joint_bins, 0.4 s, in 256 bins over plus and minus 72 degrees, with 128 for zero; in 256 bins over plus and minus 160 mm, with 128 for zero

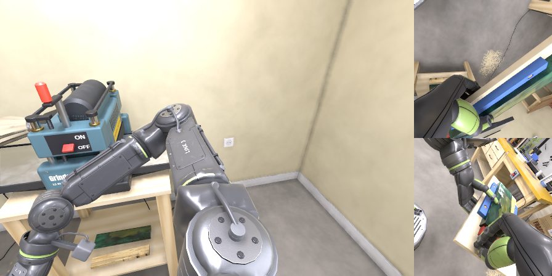R joints 101 67 -118 119 105 -39 -34, 387 -193 932, 1 0 -100, 27 96 1, 0, tips 13 43 121, 24 48 124, 4 50 126, -10 41 60, -22 40 54. L joints 59 11 -105 118 -5 -95 -85, 417 -55 924, 96 -26 10, -10 2 99, 30, tips 16 -28 124, 22 -73 126, 5 -73 126, -12 -73 122, -27 -70 109. Torso joints 441. Base. Head -80 30. Camera 40 -92 1435, 15 -85 -50, -98 -17 0

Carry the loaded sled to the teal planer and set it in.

128 128 128 128 128 128 128 0 128 128 128 128 128 128 128 128 128 128 128 128 128 128 128 128 128 128 128 128 128 128 41 128 128 128 128 128 128 128 128 128 128 128 128 128 128 128 128 127 125 128 128 128
